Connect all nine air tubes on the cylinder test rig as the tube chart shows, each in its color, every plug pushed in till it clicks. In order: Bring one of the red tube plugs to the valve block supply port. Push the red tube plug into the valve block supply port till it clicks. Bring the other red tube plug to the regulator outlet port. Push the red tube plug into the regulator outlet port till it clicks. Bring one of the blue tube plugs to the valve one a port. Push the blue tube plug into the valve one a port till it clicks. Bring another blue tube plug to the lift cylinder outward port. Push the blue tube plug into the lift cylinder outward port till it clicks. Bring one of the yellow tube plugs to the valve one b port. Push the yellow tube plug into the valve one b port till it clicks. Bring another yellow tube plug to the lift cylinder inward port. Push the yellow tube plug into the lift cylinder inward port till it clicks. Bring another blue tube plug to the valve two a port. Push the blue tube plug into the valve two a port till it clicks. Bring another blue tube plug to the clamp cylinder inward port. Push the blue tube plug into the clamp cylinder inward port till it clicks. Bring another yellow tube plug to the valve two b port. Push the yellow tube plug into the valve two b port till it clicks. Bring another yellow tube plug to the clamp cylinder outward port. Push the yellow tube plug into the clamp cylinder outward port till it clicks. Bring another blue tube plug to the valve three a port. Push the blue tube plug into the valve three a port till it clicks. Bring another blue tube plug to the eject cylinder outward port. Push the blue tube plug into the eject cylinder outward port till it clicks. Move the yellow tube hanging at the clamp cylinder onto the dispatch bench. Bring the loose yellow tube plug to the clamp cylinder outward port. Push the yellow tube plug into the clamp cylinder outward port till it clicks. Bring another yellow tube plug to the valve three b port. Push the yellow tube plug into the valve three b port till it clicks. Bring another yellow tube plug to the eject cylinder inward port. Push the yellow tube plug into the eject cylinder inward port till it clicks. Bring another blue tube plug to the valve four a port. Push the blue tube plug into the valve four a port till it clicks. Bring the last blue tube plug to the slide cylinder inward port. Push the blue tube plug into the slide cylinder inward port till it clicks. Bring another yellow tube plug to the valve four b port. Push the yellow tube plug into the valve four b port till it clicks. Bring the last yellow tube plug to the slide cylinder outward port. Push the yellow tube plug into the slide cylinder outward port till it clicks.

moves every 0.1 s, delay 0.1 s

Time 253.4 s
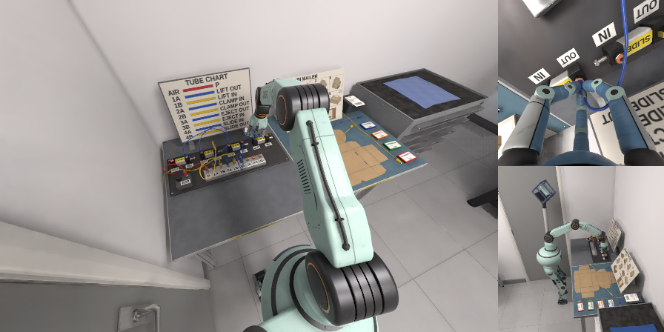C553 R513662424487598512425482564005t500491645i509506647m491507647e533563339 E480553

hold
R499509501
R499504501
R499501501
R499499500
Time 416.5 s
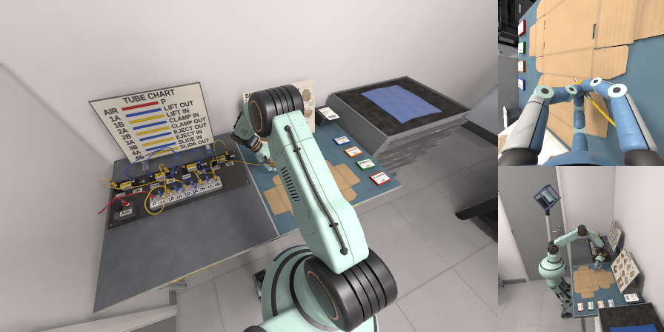C553 R541668375572567481435574517000t500496640i510502643m490501643e517561333 E480553

hold
R499486500500501501500
R495471500501503503500
R487460500503509508500
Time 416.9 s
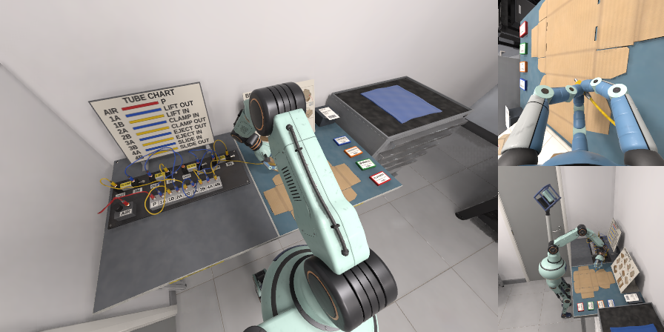C553 R541664375571568480434573518000t500496640i510502643m490501644e518560332 E480553

R478455500504515513500
R467454500506520517500
R458460499508522518500
R451466498511523518500
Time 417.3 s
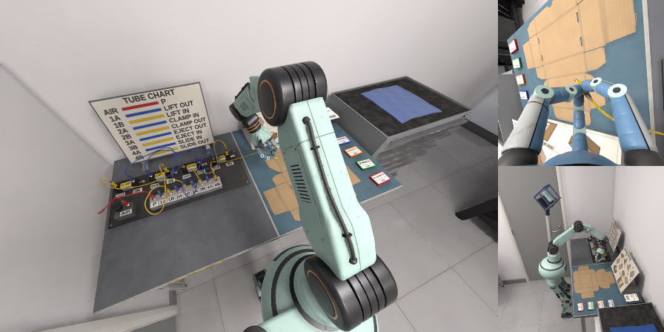C553 R529646374550582473428557540000t500496640i510502643m490501644e522547325 E480553

R448472497512523518500
R447478497513524517500
R446482497515524516500
R445486496517524515500
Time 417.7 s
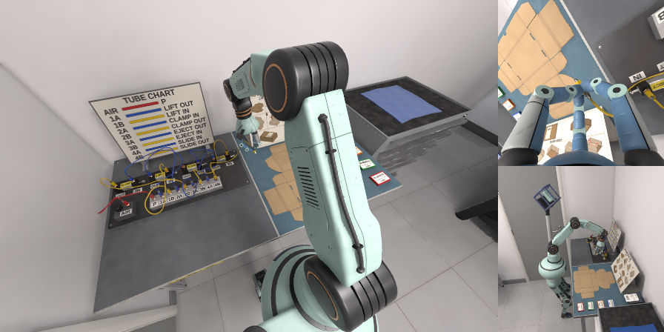C553 R505635374519596479437529572000t500496640i510502643m490501644e523537317 E480553

R446489495518523513500
R445493495518523511500
R443496495519524510500
R443499496521524508500
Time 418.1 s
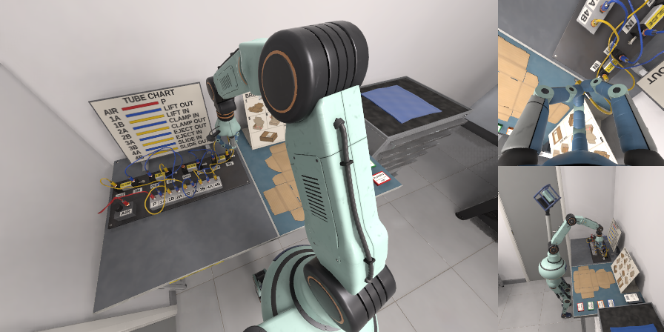C553 R482631373500600502463498593000t500496640i510502643m490501644e521529306 E480553

R442502496522523506500
R440505495522523505500
R441508495522523503500
R440512496522523501500
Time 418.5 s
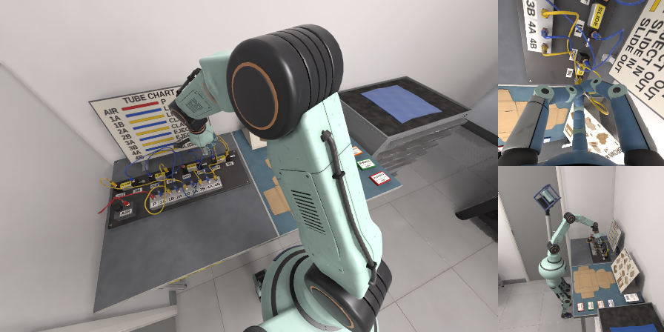C553 R457632373500594534498466594000t500497640i510502643m490501644e511529299 E480553

R442516497522522499500
R443522497523523496500
R446527498522522495500
R456532498516516496500
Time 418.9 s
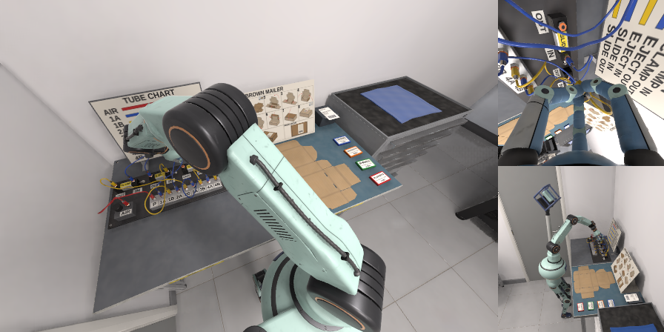C553 R434639373521579558524439575000t500497639i510502643m490501644e489544298 E480553

R468534498510509498500
R483529499505503499500t500518488i467484470m534485469
R493522499
R497512500
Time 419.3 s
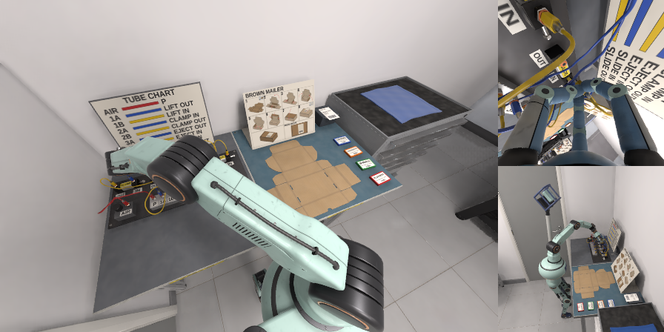C553 R423651373531571564530429564000t500497640i510503643m490501644e473568297 E480553

R499506500
hold
Rt500518487i466483469m535484468
hold
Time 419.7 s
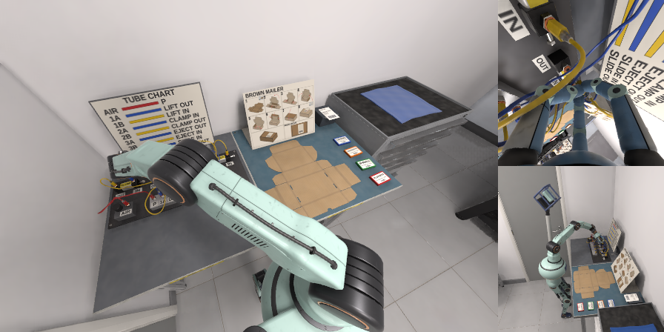C553 R422654373531570564530429564000t500497640i510503644m490502644e471571298 E480553

hold
hold
R500507500501500500500
R500514501
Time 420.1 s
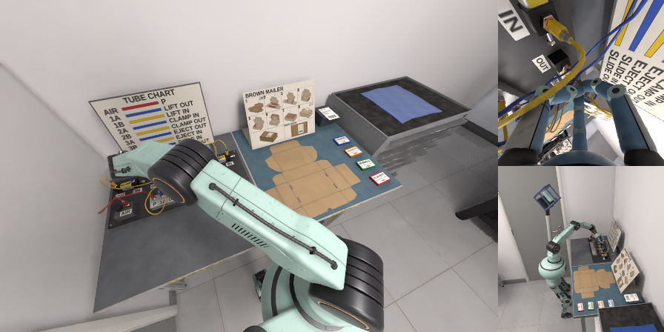C553 R422654373530570564530429563000t500497640i510503644m490502644e472570298 E480553

R499514501
R500510500
R500508500
R500507500
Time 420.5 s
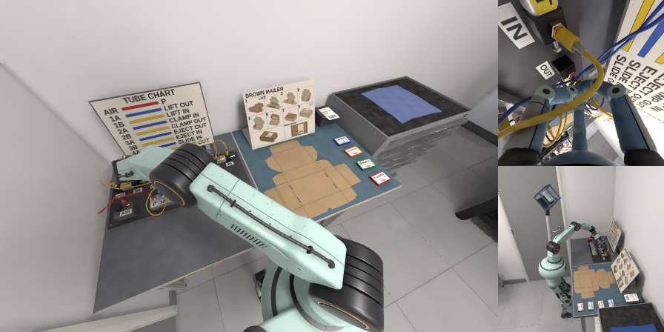C553 R422659373531570565530428563000t500497640i510503644m490502644e470574298 E480553

R500507500
R500507500
R500506500
hold
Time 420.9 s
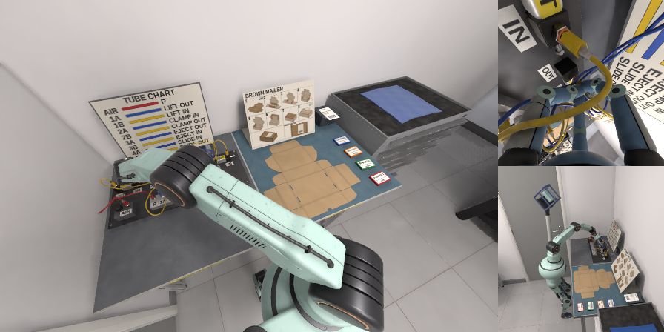C553 R422661373530570565530428563000t500498640i509503644m490502644e470575298 E480553

hold
hold
R500503500t500515489i468484472m533485471
R500501501498500500500t500503498i482492488m519493487
R500500502493500502500t500487505i501503500m499504500
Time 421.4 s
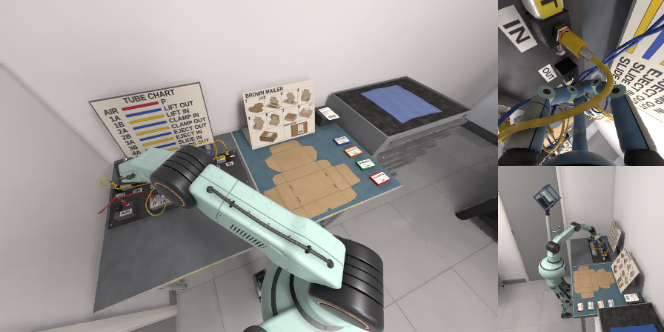C553 R422661373530570565530428563000t500498640i509503644m490502644e470575298 E480553

R501499502488500505500t500481506i509508502m492509502
R502498503485500507500i511509503m490510503
R502497505484500507500i510507502m491508502
R502497505484500507500i503502501m497503501
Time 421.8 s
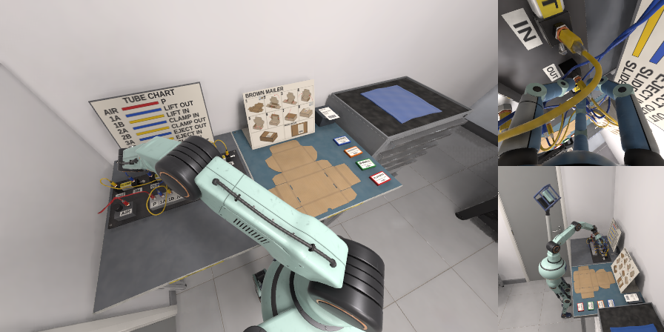C553 R422661374525582552535443574025t500480646i518510646m482510646e473572301 E480553

R501497504485500507500m500499500
R502497504485500507500m501499500
R502497504485500507500
R502497504485500507500
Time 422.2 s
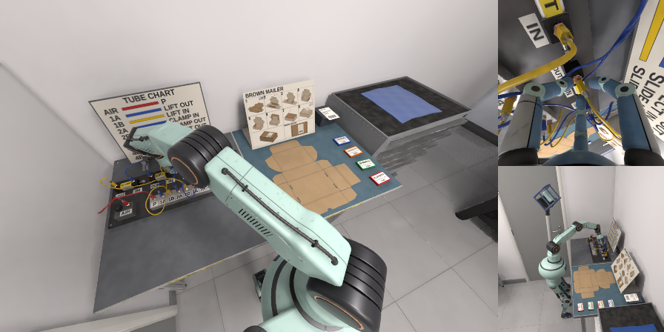C553 R423660375515594532540465585028t500479646i519511647m481511647e478570307 E480553

R502499503487500506500
R501500502491500504500
R500500500496500502500
R500500500
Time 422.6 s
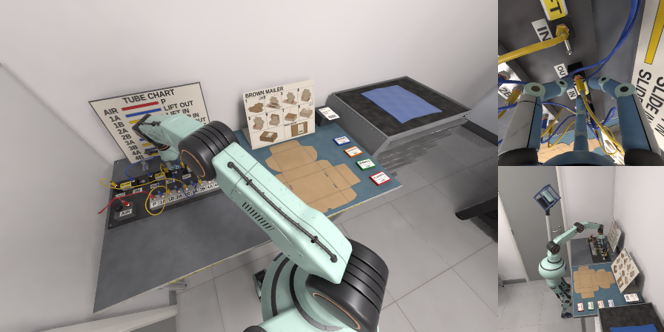C553 R423660375508598517542481589028t500479646i519511647m481511647e481571312 E480553

hold
hold
R501501501t500504500i496497500m505497500
hold
R501501501t500504501i495497500m505497500
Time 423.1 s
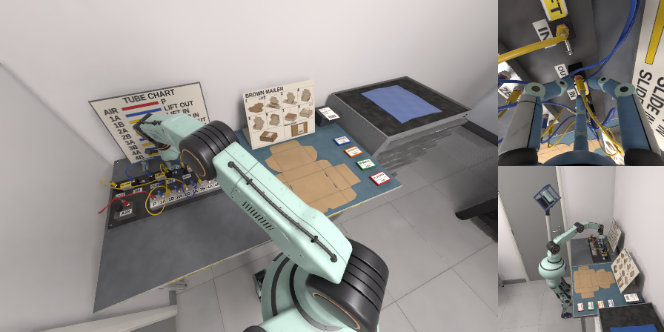C553 R423660376507598517542482589026t500480646i518511647m482510647e482571312 E480553

Rt500504501i495497500m505497500
Rt500505500i495497500m505497500
Rt500506500i495497500m505497500
Rt500506500i495497500m505497500
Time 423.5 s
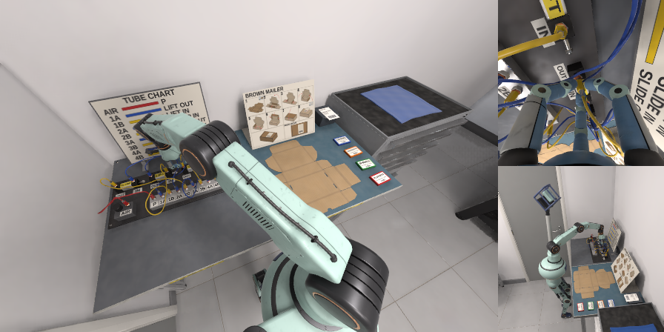C553 R423660376507598517542482589013t500485647i512507647m488507647e482571313 E480553

Rt500502499i497499499m503498499
R499501499499500500500t500516492i481489488m520489488
R498502499t500528482i467481472m533480471
R499504499t500535474i460477459m540476458
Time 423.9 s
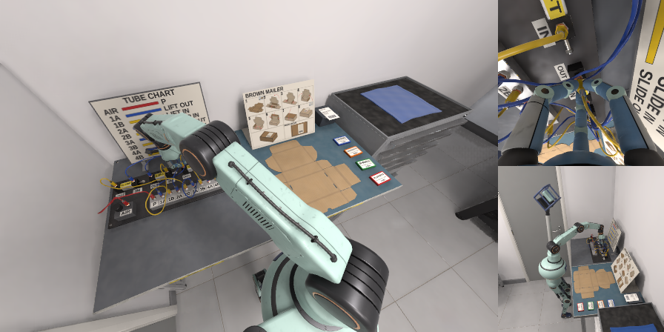C553 R423660376507598516542482589007t500488647i510506647m490506648e482572313 E480553

R500508499i461477460m540477459
R500511500t500533476
R500513500t500532476
R500514500
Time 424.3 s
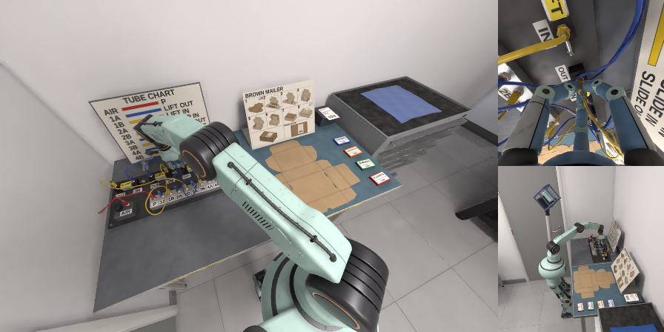C553 R422661376507598516542483589005t500491646i509506647m492506647e481572313 E480553

R500513500
hold
hold
R500508501
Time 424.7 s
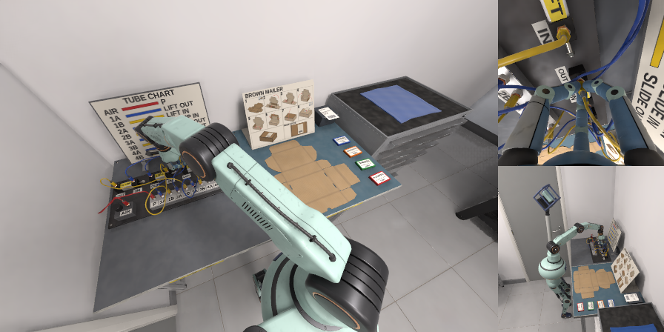C553 R422662376507598516542482589005t500491645i509506647m492507647e480573313 E480553

R500504501
R500501501
R500499501
hold
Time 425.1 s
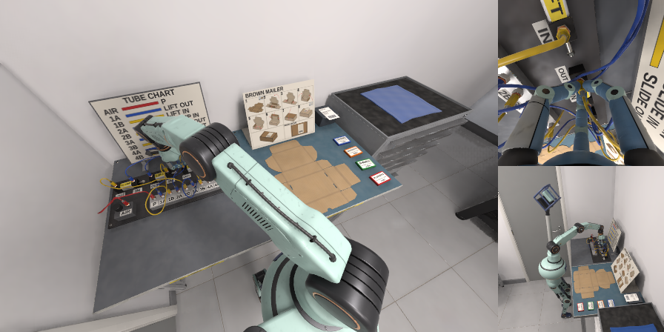C553 R423661375507598516542483589005t500491646i509506647m492506647e481573313 E480553

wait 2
R500500500t500531477i462477462m538477461
Rt500523485i470482474m530482474
Rt500504496i491494492m509494492
Rt500490500i507504499m492503499
R500499500t500489501i510505500m490505500
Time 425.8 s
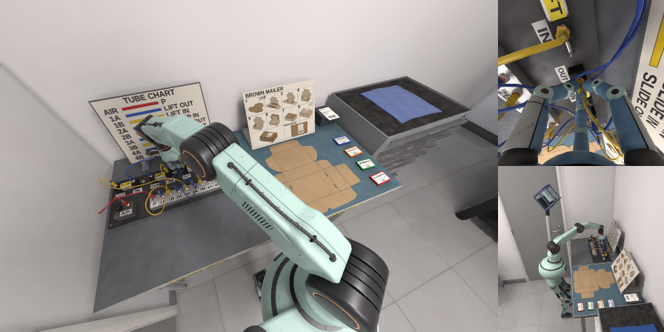C553 R423661375507598516542483589007t500488646i510506646m491506646e481573313 E480553

R500496500t500489501i510506501m489506501
R500493499t500495501i506503501m494504501
R500490500t500499500i501501500m498501500
R500484500t500501500i499500500
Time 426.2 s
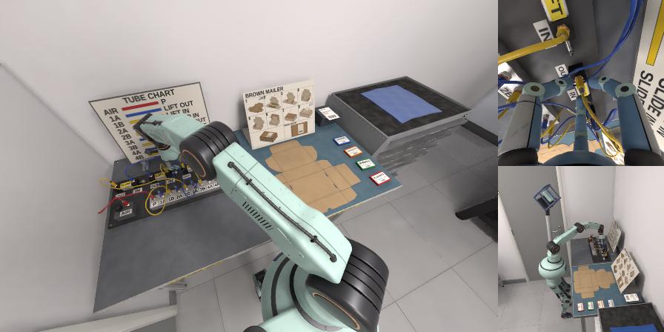C553 R423659375507598516542483589029t500477647i520511646m480511647e481572313 E480553

R501478500m501499500
R501471498499498500500
R501465497498496501500
R502466496497495501500
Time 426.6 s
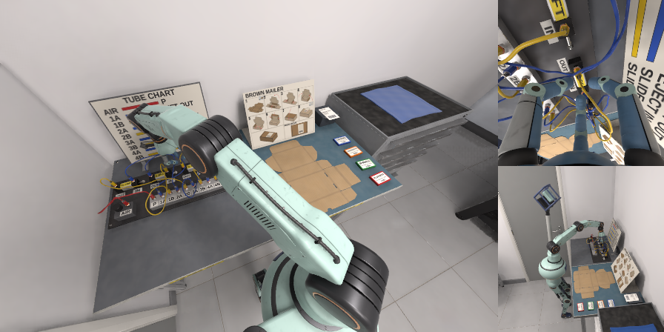C553 R423648375507599515540483590028t500478647i519511646m481511647e483567312 E480553

R503469497498495500500
R501477497499497500500
R500485497499499500500
R500492499
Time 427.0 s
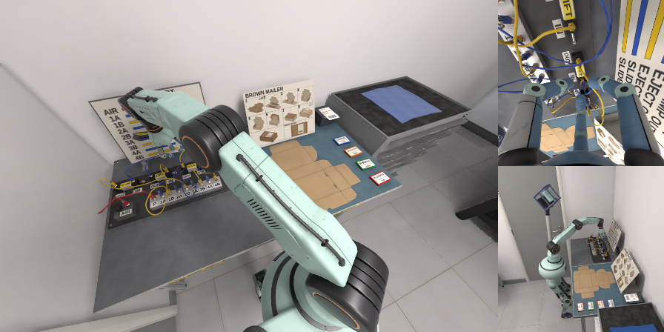C553 R424636373505599513535486592027t500478647i519511646m481511647e485560310 E480553

R501497500
R501499500
hold
hold
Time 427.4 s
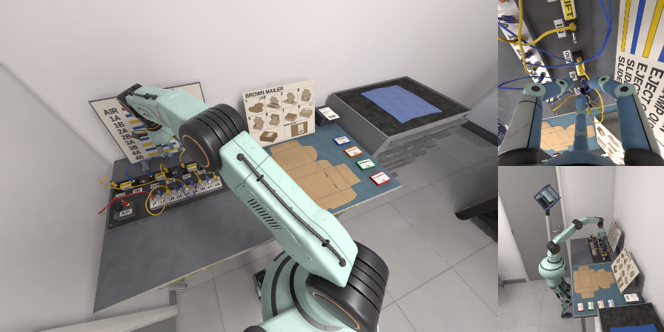C553 R424635373505599513535486593027t500478647i519511646m481511647e486560310 E480553

hold
R501487497499497500500
R505473493498494500500
R512462486498491501500
R521459479497488501500
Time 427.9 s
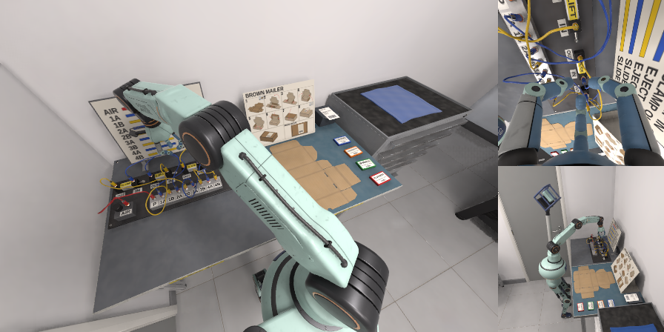C553 R425629372504599512531487594027t500478647i519511646m481511647e488556309 E480553

R531462474496487500500
R541467472496486500500
R548475473496486500500
R553482475496486500500
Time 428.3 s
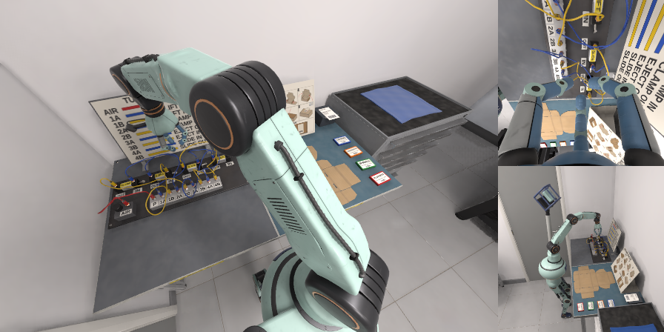C553 R437613361501600508513492599027t500478647i519511646m481511647e501536300 E480553

R557487477495486499500
R559491480495487499500
R560495484496488499500
R561497487496488499500
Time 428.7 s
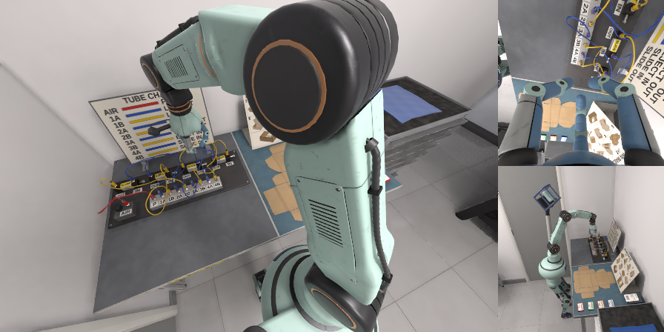C553 R461607350499600503492497600027t500478647i519511646m481511647e519520289 E480553

R561499490496488498500
R562501493497489498500
R563502496497489498500
R563504499497490498500
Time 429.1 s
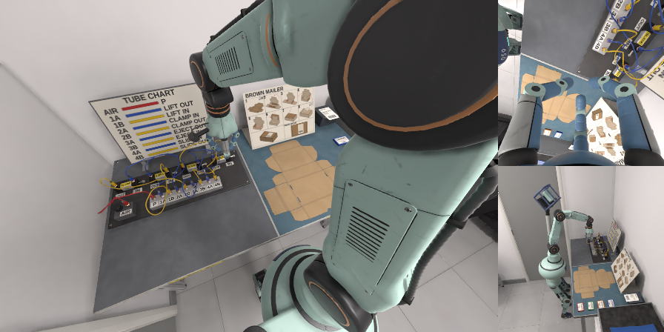C553 R487607345500600498475502597027t500478647i519511646m481511647e534513280 E480553

R562505503497490498500
R562506506497490498500
R562506509498491498500
R560507511498492498500
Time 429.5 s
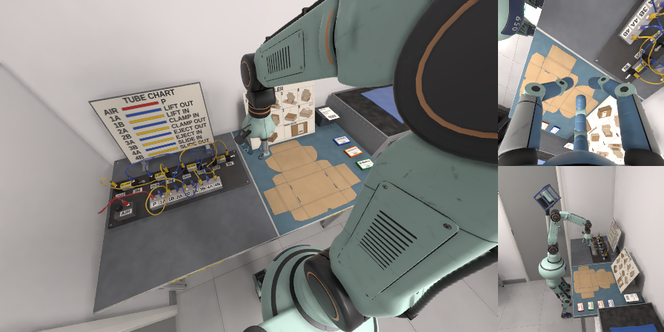C553 R514609344501600494460506591027t500478647i519511646m481511647e541511274 E480553

R555507512498494497500
R547506513499495498500
R536505512
R525504509500499498500
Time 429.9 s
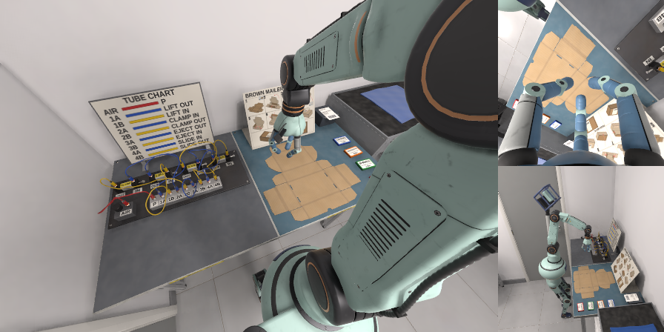C553 R537611348503600492451508587027t500478647i519511646m481511647e544511276 E480553

R513502505
hold
R502500501
hold
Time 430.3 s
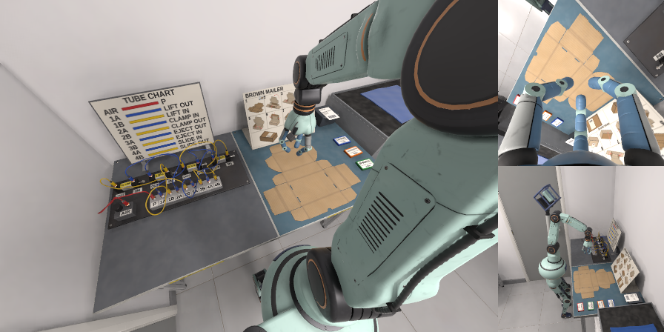C553 R544612351504600492451509586027t500478647i519511646m481511647e545512278 E480553

R501500501500500500500
hold
hold
hold
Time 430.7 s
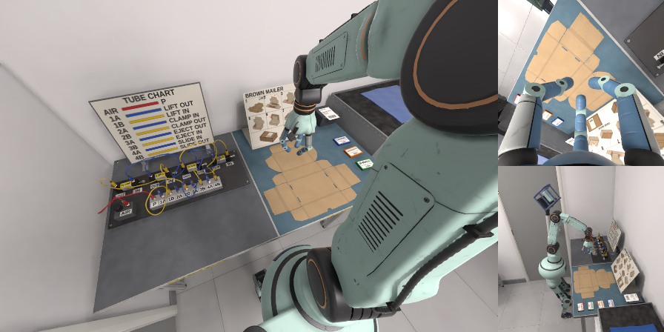C553 R545612351505600492451509586027t500478647i519511646m481511647e545512279 E480553

hold
hold
hold
hold
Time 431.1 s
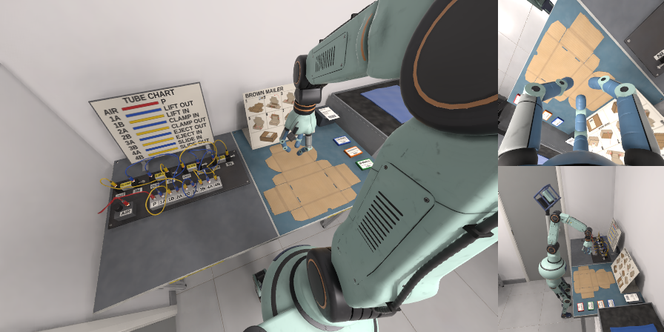C553 R545612351505600492451509586027t500478647i519511646m481511647e545512279 E480553

hold
hold
hold
hold
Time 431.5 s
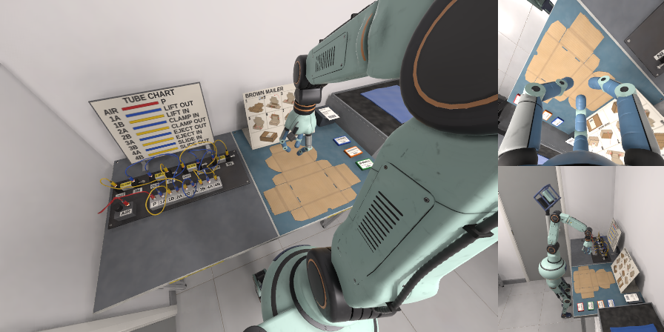C553 R545612351505600492451509586027t500478647i519511646m481511647e545512279 E480553

done
